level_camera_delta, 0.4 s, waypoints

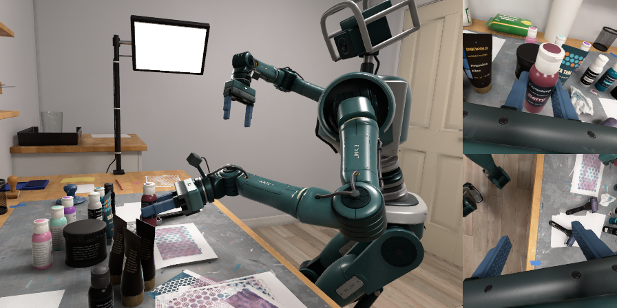R 22 46 1026, -6 94 -33, -71 -27 -65, 90. L -183 240 671, -93 29 -25, -26 0 97, 33. Camera 344, 1 16 99, 100 -4 0

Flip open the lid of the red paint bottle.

R480540451452551487486 L539474550499541500467
